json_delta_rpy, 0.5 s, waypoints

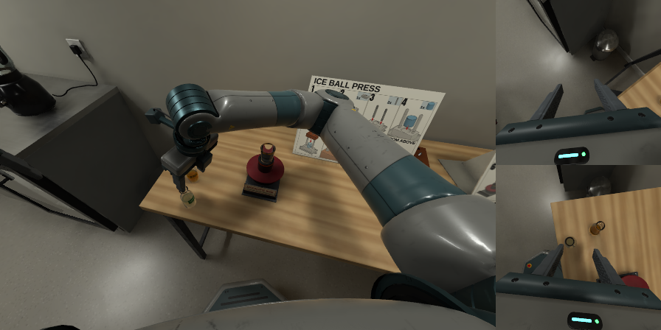R 451 115 140, 20 24 -95, 78 -63 0, 72. L 430 507 210, 27 21 -94, 60 -80 0, 77. Base. Head -7 50. Camera 130 -7 561, 63 -8 -77, -13 -99 0

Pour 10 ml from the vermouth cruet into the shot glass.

{"right": {"position": {"x": -0.2, "y": 40.0, "z": -10.6}, "rotation": {"roll": 1.2, "pitch": -0.7, "yaw": -3.7}}, "left": {"position": {"x": 0.3, "y": -0.6, "z": 0.0}, "rotation": {"roll": -0.1, "pitch": 0.0, "yaw": 0.0}}}
